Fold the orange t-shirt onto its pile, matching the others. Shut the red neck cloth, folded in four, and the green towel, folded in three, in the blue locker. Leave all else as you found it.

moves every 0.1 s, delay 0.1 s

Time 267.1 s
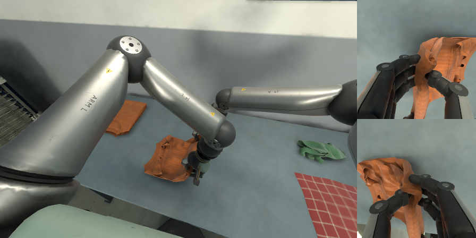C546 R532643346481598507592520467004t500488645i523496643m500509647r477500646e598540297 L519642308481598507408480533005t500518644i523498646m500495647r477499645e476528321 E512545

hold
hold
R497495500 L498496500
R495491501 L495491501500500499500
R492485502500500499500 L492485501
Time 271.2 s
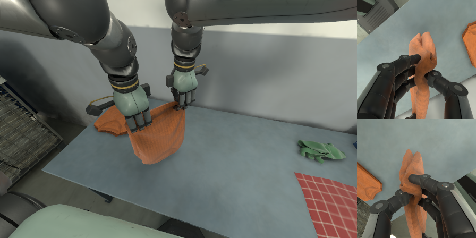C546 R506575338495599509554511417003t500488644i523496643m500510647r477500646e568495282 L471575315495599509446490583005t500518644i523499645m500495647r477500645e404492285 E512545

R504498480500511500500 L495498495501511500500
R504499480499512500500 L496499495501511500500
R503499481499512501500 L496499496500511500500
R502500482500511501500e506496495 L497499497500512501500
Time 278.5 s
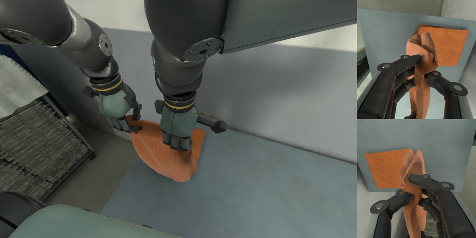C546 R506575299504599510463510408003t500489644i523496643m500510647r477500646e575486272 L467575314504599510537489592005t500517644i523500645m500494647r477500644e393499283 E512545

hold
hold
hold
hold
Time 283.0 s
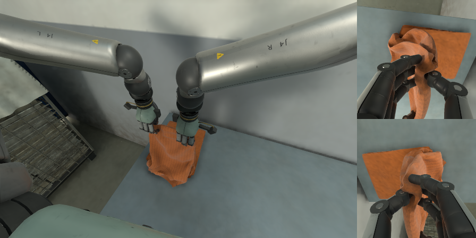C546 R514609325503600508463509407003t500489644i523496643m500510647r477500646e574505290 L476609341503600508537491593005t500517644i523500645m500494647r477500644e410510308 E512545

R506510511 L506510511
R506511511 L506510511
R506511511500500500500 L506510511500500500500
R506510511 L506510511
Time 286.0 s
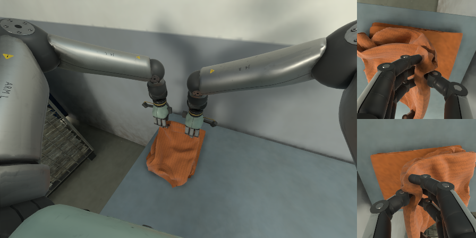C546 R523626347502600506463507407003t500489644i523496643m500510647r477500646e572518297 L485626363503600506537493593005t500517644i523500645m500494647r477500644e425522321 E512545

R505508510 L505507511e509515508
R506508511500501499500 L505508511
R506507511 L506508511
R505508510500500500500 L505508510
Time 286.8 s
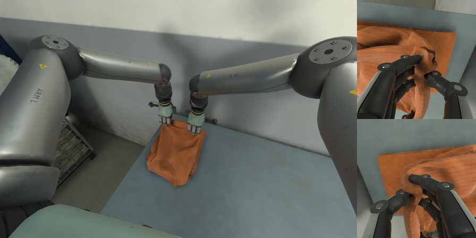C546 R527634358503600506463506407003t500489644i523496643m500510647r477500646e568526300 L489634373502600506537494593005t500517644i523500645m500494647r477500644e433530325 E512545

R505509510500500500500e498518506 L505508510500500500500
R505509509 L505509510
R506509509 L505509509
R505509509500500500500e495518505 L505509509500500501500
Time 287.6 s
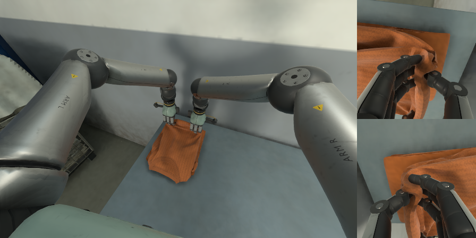C546 R531643367502600504463505407003t500489644i523496643m500510647r477500646e566539304 L493643383502600505537495593005t500517644i523500645m500494647r477500645e444538328 E512545

R504510509500500501500e490519503 L504510508
R505510509e488520502 L505509509500500500500
R506509509500500500500e488522502 L504509509
R505507507500500500500 L504508507499500500500
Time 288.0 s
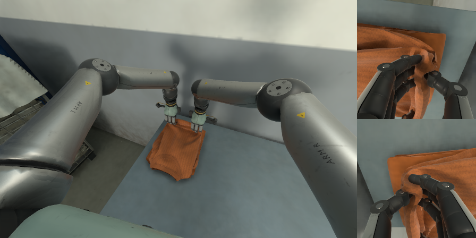C546 R533647372502600503463504407003t500489644i523496643m500510647r477500646e563546305 L494647387502600504537496593005t500517644i523500645m500494647r477500645e450544329 E512545

R503507505 L503506506
R502504503 L502504503
R502502501500500500500 L502502501
L501500500
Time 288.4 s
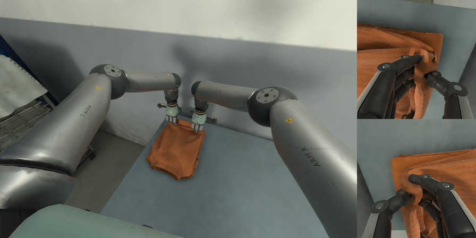C546 R534649374502600503463503407003t500489644i523496643m500510647r477500646e560550305 L495649389502600503537496593005t500517644i523500645m500494647r477500645e454546329 E512545

hold
hold
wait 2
R501500499 L500500499500500501500
R502502500 L500501500
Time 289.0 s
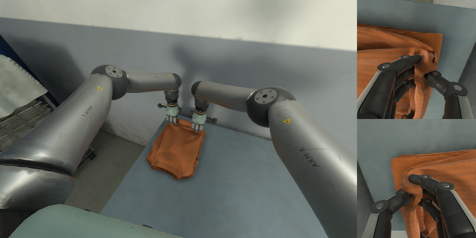C546 R534650374502600503463503407003t500489644i523496643m500510647r477500646e560550305 L495650389501600503537497593005t500517644i523500645m500494647r477500645e455547329 E512545

R502503501499500501500 L501502501
R503504502 L502503502499500500500
R503505502499501500500 L502505502498500501500e520517499
R503505503499501500500 L502505503e520519498
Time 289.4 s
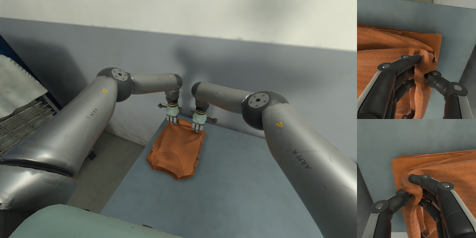C546 R534652375501600501463501407003t500489644i523496643m500510648r477500646e556554305 L496651391500600501537499593005t500517644i523500645m500494647r477500645e459550329 E512545

R503505502e482519498 L502505502499500501500e519517497
R502504501500500501500e485519499 L501503501e517514498
R501502499e489514498 L501502500
R502500499500500500500e491508498
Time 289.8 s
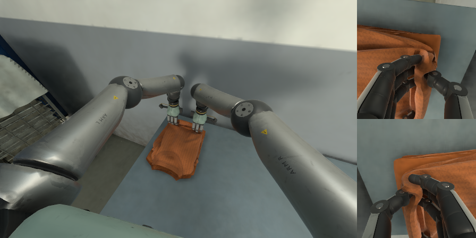C546 R535654377500600500463500407003t500489644i523496643m500510648r477500646e551560304 L496654392499600500537500593005t500517644i523500645m500494647r477500645e464555328 E512545

Re494505499 L500500498
hold
hold
hold
hold
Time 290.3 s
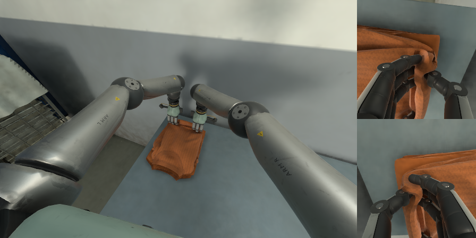C546 R535654377500600500463500407003t500489644i523496643m500510648r477500646e550560304 L496654392499600500537500593005t500517644i523500645m500494647r477500645e464555328 E512545

hold
R501500496 L500499497
R501500495 L499499497
R502499495 L499499497499500500500
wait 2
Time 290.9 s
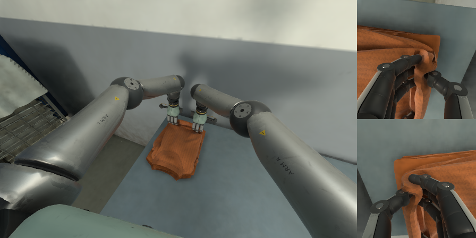C546 R535654377500600500463500407003t500489644i523496643m500510648r477500646e552559304 L496654392500600500537501593005t500517644i523500645m500494647r477500645e465556328 E512545

hold
Rt500525485i500495497m500482492r500488494 L500499498501500500500t500475487i500510495m500517492r500510495
R501499498t500511493i500507501m500494496r500501498 L500498498t500487493i500497499m500504496r500497499
R502499499501500500500t500486500i500526504m500516499r500520501 L500498499501500500500t500509500i500479502m500481500r500478502
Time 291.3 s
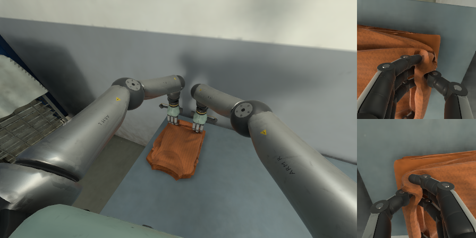C546 R535654377500600500463500407003t500489644i523497643m500510648r477501646e551559304 L496654392499600500537500593005t500517644i523500645m500494647r477500645e464555328 E512545

R502499499502500499500t500471501i500539504m500523499r500533501 L501498500502500499500t500524501i500464502m500468499r500464502
R502498500502500499500t500467501i500535502m500523500r500531501 L502498500502500499500t500528501i500467501m500469499r500468501
R502498500502500499500t500476501m500520500r500522500 L501497501502500499500t500522501i500477500r500478500
R502498500503500499500t500488500i500511500m500511500r500513500 L501498501502501499500t500510500i500489499m500491499r500489499
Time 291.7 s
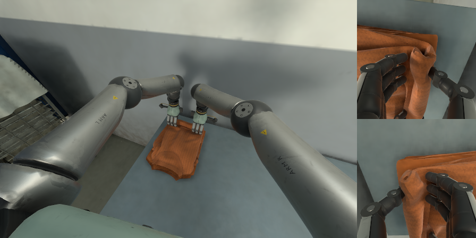C546 R536654378501600503463503407054t500462645i523535647m500534647r477533647e552559304 L497653394501600503537497593059t500539645i523465647m500463646r477465647e462555328 E512545

R502497500t500496500i500505500r500507500 L501498501503500499500t500503500m500497500r500495500
R502497500502500500500 L502498501503500499500i500498500
R501498500503500499500 L502497501502500499500
R503498500 L501497501502500499500
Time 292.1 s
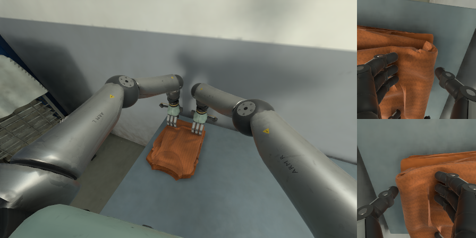C546 R536653380502600506463507407064t500458645i523540647m500540647r477540647e554558305 L498653395502600506537493593065t500542645i523460647m500460646r477460647e461554329 E512545

R503498500502500499500 L501498501503500499500
R502498500502499499500 L501498501
R502498501502500499500 L501498501502500499500
R502498500502500500500 L502498501502500499500
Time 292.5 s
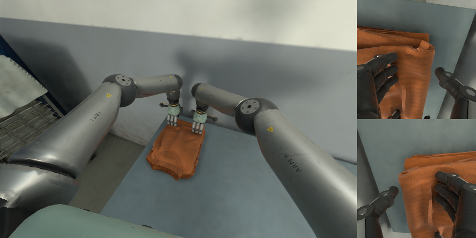C546 R537653381504600509463509407064t500458645i523540647m500540647r477540647e554557305 L498652396503600509537490592065t500542645i523460647m500459646r477460647e459553329 E512545

R502498499502500500500 L501498500502500499500
R502498499 L502498499
R501499498501500500500 L501499499501500500500
hold
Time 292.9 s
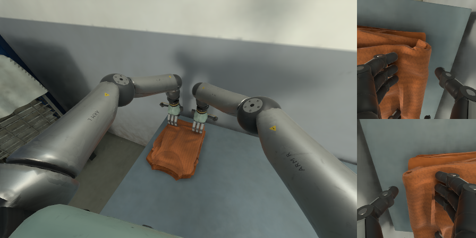C546 R537652382504599511463511408064t500458645i523540647m500540647r477540647e556556305 L499652397505599511537488592065t500542645i523460647m500459646r477460647e458553329 E512545

hold
hold
R501496497 L499496498
R501493497 L499493498
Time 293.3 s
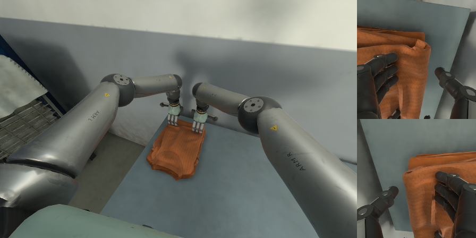C546 R537652382504599511463512408064t500458645i523540647m500540647r477540647e556556305 L499652397504599512537488592065t500542645i523460647m500459646r477460647e457553329 E512545

R501489497500500499500 L500489498
R501487497 L500487498
R501484497501500500500 L500484498
R501483497501500500500 L500483498501500499500
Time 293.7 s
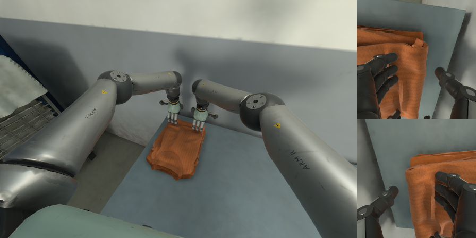C546 R537647382505599512464513408064t500458645i523540647m500540647r477540647e558552305 L499647397504599512537488592065t500542645i523460647m500459646r477460647e456550329 E512545

R501481497501500499500 L500481497
R499482496502500499500 L500481496501500500500
R500484496 L499484497502500500500
R501487497501500500500 L500488497
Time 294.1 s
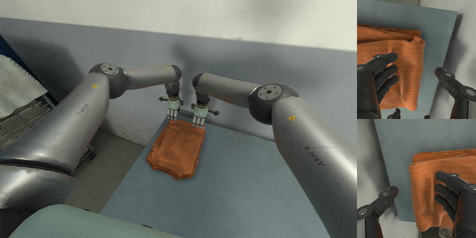C546 R537639382506599514464515408064t500458645i523540647m500540647r477540647e561546305 L498639397505599514537485592065t500542645i523460647m500459646r477460647e452545329 E512545

R500491498 L500491498
R501494498 L500494498
R501497497 L500496498
hold
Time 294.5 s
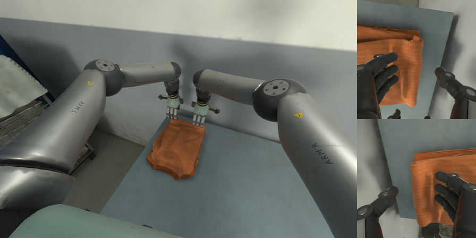C546 R537637382506599514464516408064t500458645i523540647m500540647r477540647e562544305 L498637397505599514537485592065t500542645i523460647m500459646r477460647e451543329 E512545

hold
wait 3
R501499499 L501500499
hold
hold
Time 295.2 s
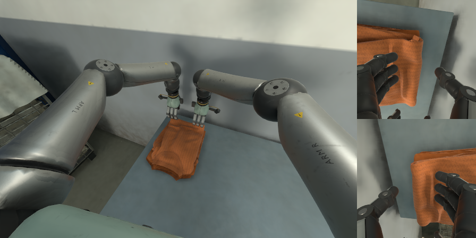C546 R537637382506599514464515408064t500458645i523540647m500540647r477540647e561544305 L499637397505599514537485592065t500542645i523460647m500459646r477460647e452543329 E512545

hold
R501500497t500504500i500497500m500496500r500496500 L499499498t500496500i500504500m500504500r500503500
R501502497t500507500i500493500m500493500r500493500 L498501498t500493500i500507500m500507500r500507500
R501504497t500510500i500490500m500490500r500490500 L496503499t500490500i500510500m500510500r500510500
R502505496t500512500i500488500m500489500r500489500 L495505499t500488500i500511500m500511500r500512500
R502506496499500501500t500512500i500488500m500488500r500488500 L495506499499499500500t500488500i500512500m500512500r500512500
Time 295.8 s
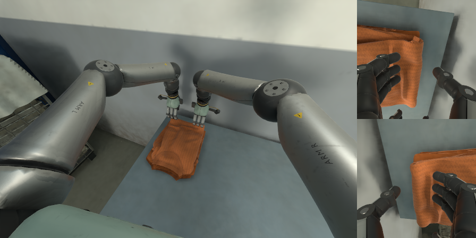C546 R537639382506599514464516408046t500467645i523531647m500531647r477531647e562545305 L497639397505599514537485592048t500534645i523469647m500469646r477469647e451544329 E512545

R502507496t500512500i500488500m500488500r500488500 L496507498t500488500i500512500m500512500r500512500
R502508496499500500500t500512500i500488500m500488500r500488500 L496507499499500500500t500488500i500512500m500512500r500512500
R502508496499501500500t500504499i500498499m500498499r500498499 L495507500t500497500i500502500m500501500r500502500
R502508496t500513496i500493498m500493498r500493498 L497508499t500488496i500506498m500506498r500506498
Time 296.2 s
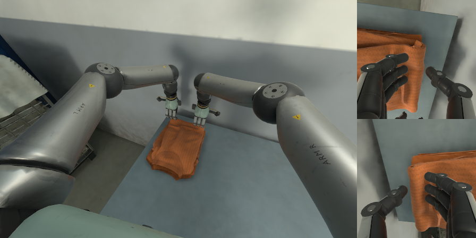C546 R538642381505599512463513408022t500479645i523519647m500518647r477519647e562548305 L495642398505599512536486592024t500522645i523481647m500481647r477481647e451546329 E512545

R502508497499500501500t500502500i500497500m500497500r500497500 L497509499499500501500t500498500i500502500m500502500r500503500
R502509497t500501500i500499500m500499500r500499500 L498509499t500496500i500504500m500504500r500504500
R502509498t500510497i500495499m500495499r500494499 L500508499500500500500m500503501
R502509498t500499501i500500501m500499500r500499500 L500508499t500491497i500505498m500504499r500505498
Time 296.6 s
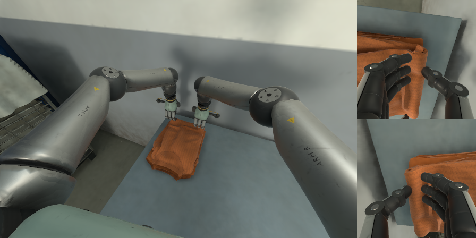C546 R538647380505599511463512408014t500484644i523516646m500516646r477516646e561551305 L494647398505599511536488592017t500518644i523484646m500484646r477485646e452549329 E512545

R501508498t500502500i500499500m500499500r500499500 L500508499t500500501i500501500m500500501r500501500
R501508498t500509497i500494499m500494499r500495499 L500509499t500498500i500501500m500502500r500502500
R502509499t500498501i500499500m500501501r500501501 L501509499t500492497i500505499m500506498r500505499
R502509499i500501501 L501509500t500502501i500499501m500501500r500499501
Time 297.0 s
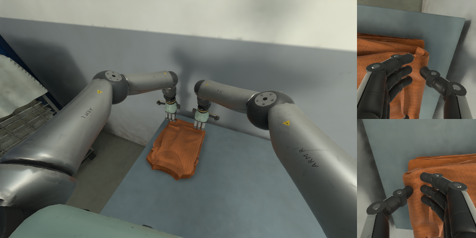C546 R539651381504599511463512408005t500489642i523512646m500512646r477512646e560554305 L494651399505599512536487592010t500514644i523487646m500487646r477488646e454552329 E512545

R502509499i500503501r500503501 L501509500m500498501
R502508500 L500509500t500505502i500497501m500497501r500496501
R501508500 L500507500
R501507500 L501506500
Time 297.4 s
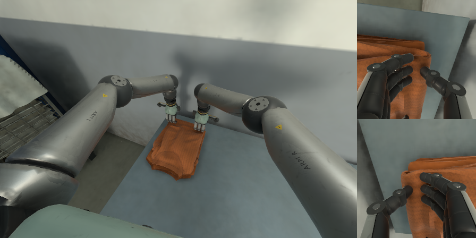C546 R539655382504599511463512408013t500484644i523515647m500515647r477515647e557558305 L494655399505599511536488592012t500516644i523485647m500486646r477485647e456555329 E512545

R502505499 L501505500
R502503498 L501504499
R502502498 L501502499
hold
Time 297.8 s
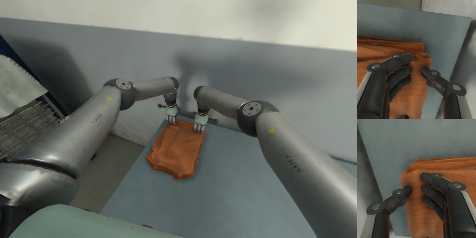C546 R539657382504599511463512408014t500484644i523515647m500515647r477515647e556560305 L495657400505599512536487592013t500516645i523485647m500486646r477485647e458557329 E512545

L500500498
R501500498
Lt500501501m500499501
hold
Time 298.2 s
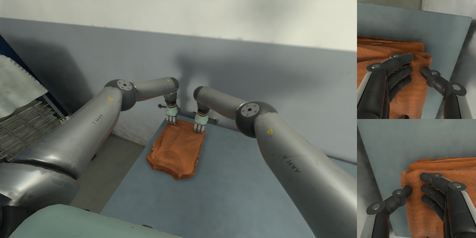C546 R539657383504599511463512408014t500484644i523515647m500515647r477515647e555560305 L495657400505599512536487592013t500516645i523485647m500486646r477485647e458557329 E512545

hold
R501497497 L500496498t500501500m500499500
R501493497 L500492498
R502488497 L500488498
R501484496 L499484497
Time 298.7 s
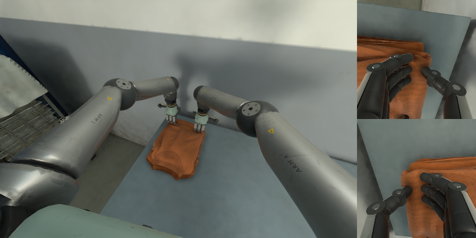C546 R539655382504599511463512408014t500484645i523515647m500515647r477515647e557558305 L495655400505599512536488592015t500517645i523485647m500485647r477485647e457555329 E512545

R501480494 L499480495t500499500m500501500
R500478493 L498478494
R500478491 L497478493500500501500
R499479489 L496479491
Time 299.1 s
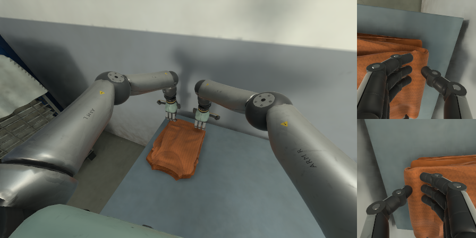C546 R539646381505599512463513408014t500484645i523515647m500515647r477515647e562550305 L494646399504599512536487592014t500517645i523485647m500485647r477485647e453549329 E512545

R499481488 L496481489
R498482487 L495481488
R498485487 L495484488
R498488489 L496487490
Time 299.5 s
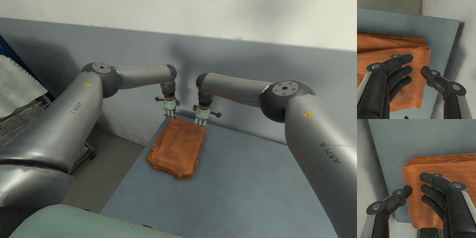C546 R538639377505599512463513408014t500484645i523515647m500515647r477515647e569543304 L492639395504599512536487592013t500516645i523485647m500485647r477485647e445543329 E512545

R499492492 L497492492
R500494494500500500500 L499495494
L499497497
L500498498
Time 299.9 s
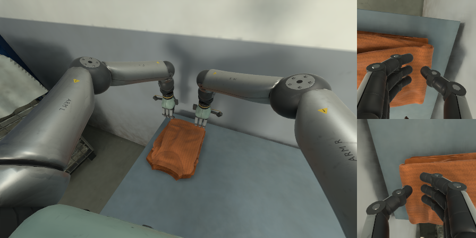C546 R538636374505599512463513408014t500484645i523515647m500515647r477515647e571541304 L491636393504599512536488592013t500516645i523485647m500485647r477485647e443541329 E512545

hold
R500499498
hold
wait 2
B499498500
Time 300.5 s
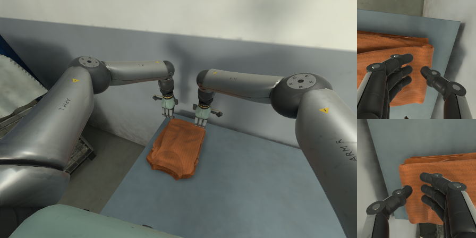C546 R538636374505599512463513408014t500484645i523515647m500515647r477515647e571541304 L491636393504599511536488592013t500516645i523485647m500485647r477485647e443541329 E512545

B498494499
B497489499
B495485499
B493480498
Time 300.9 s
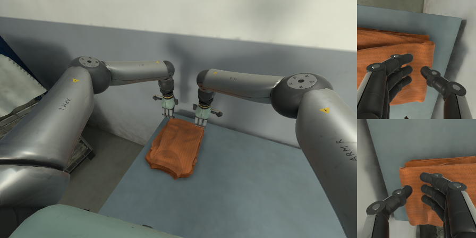C546 R538636374505599512463513408014t500484645i523515647m500515647r477515647e571541303 L491636392504599511536488592013t500516645i523485647m500485647r477485647e443541328 E512545

B492476497
B491472497
B489467497
B487464497
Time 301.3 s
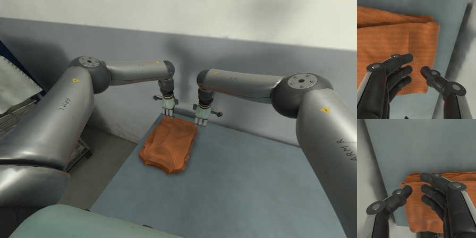C546 R538636374505599512463513408014t500484645i523515647m500515647r477515647e569541305 L491636392504599511536488592013t500516645i523485647m500485647r477485647e441541329 E512545

B486461496
B485457496
B484453496
B483450495
